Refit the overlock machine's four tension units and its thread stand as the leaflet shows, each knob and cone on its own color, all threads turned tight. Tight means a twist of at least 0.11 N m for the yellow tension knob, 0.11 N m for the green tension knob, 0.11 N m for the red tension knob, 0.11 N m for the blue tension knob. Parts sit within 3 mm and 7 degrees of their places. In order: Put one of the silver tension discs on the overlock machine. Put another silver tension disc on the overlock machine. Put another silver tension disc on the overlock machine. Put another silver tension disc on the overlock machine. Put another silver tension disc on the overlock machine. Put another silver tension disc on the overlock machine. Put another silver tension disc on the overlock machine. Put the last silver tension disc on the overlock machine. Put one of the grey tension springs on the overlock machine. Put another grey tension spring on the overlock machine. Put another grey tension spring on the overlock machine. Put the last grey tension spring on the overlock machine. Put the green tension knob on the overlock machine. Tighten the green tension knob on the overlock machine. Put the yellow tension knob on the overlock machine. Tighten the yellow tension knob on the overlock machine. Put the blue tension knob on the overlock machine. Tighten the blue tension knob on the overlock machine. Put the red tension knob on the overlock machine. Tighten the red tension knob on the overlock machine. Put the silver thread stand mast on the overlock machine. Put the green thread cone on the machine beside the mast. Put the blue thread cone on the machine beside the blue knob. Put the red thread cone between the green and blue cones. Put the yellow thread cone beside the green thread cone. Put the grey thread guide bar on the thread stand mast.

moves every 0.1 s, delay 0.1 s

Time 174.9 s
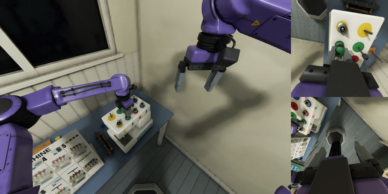C543 R542554318500600500600500503094e605527270 L474618341499600500444500583027e404561296

L500501501500549500500
L500501501500527500500
hold
hold
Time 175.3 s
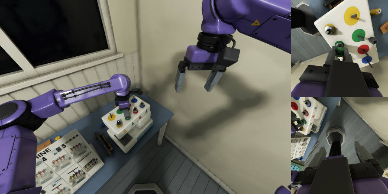C543 R542554318500600500600500503094e605527271 L474618341499600500484500599027e403565297

hold
L501501501500499500513
hold
hold
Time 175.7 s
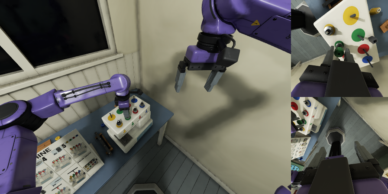C543 R542554318500600500600500503094e605527270 L474618342499600500484500599040e403565296

hold
L501499499500496500500
L500499499500477500500
L500500499500455500500e501488498
